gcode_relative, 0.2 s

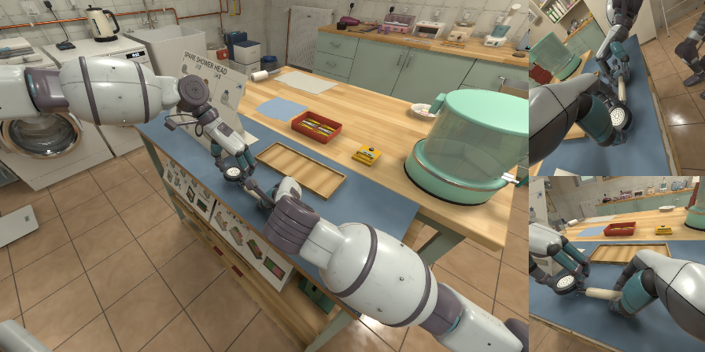R 610 194 21, 19 61 -77, 95 -30 0, 7, tips 22 37 153, 24 74 155, 9 55 80. L 652 327 45, 1 0 -100, -1 100 0, 58, tips 21 -19 153, 34 -98 155, 9 -97 154. Base. Head 24 44. Camera 232 33 514, 65 29 -70, 40 -91 0

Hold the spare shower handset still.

T1 G91 G1 X0.0 Y0.0 Z0.0 A0.0 B0.0 C0.0 S0.0
T2 G91 G1 X0.1 Y-0.5 Z0.0 A0.1 B-0.1 C-22.8 S43.2
